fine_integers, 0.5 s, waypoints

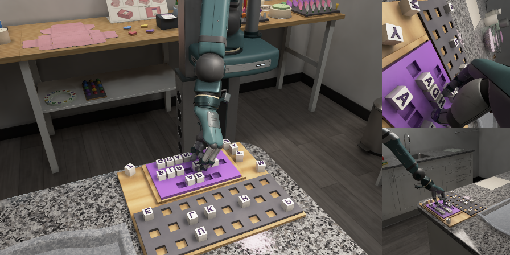R 533 -268 41, -5 -43 -90, 99 7 -9, 15, tips 15 26 124, 15 68 126, 6 43 73. Base. Camera 1143 -484 561, -80 26 -54, 31 95 0
53340,-26822,4135,19089,20963,-5266,1453,1491,2614,12421,1516,6849,12566,642,4286,7296,0,0,0

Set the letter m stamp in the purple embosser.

54401,-23055,6682,20661,21111,-4363,1417,1522,2653,12436,1532,6852,12571,637,4322,7350,52,-1,-6
